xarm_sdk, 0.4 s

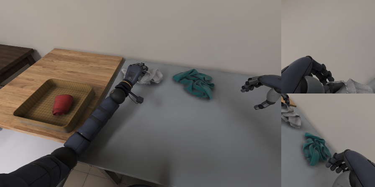R 477 -376 982, 17 5 -98, 95 25 17, 59, tips 15 10 125, 21 84 126, 4 84 126, -12 85 122, -27 87 109. L 695 35 904, 79 -39 -47, -42 21 -88, 0, tips 17 -44 122, 22 -58 125, 5 -53 124, -13 -52 122, -28 -54 110. Base. Head 5 48. Camera 129 7 1353, 67 6 -74, 9 -100 0
right.set_servo_cartesian([476.6, -376.4, 982.4, 169.9, -0.3, 105.0])
right.set_gripper_position(526)
right.move_thumb(14.9, 9.5, 124.7)
right.move_index(20.9, 83.8, 125.6)
right.move_middle(4.2, 84.1, 125.5)
right.move_ring(-12.4, 85.0, 121.6)
right.move_little(-27.3, 86.7, 109.1)
left.set_servo_cartesian([695.2, 34.6, 904.3, -118.0, -0.1, -116.2])
left.set_gripper_position(0)
left.move_thumb(17.0, -43.6, 121.9)
left.move_index(22.2, -58.1, 125.1)
left.move_middle(4.6, -53.5, 123.8)
left.move_ring(-12.8, -52.0, 121.6)
left.move_little(-27.6, -53.9, 109.6)
base.move(0.0, 0.0, 0.0)
head.move(5.1, 48.0)

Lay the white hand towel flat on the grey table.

right.set_gripper_position(527)
right.move_thumb(15.0, 9.3, 124.7)
right.move_index(20.9, 83.0, 125.6)
right.move_middle(4.2, 83.9, 125.5)
right.move_ring(-12.5, 85.4, 121.6)
left.set_servo_cartesian([695.2, 35.0, 905.7, -118.0, -0.1, -116.2])
left.move_thumb(19.4, -71.3, 107.0)
left.move_index(20.1, -38.1, 117.2)
left.move_middle(4.9, -45.5, 120.8)
left.move_ring(-12.8, -50.0, 121.6)
left.move_little(-27.7, -52.3, 109.6)
base.move(-0.1, 0.0, 0.0)
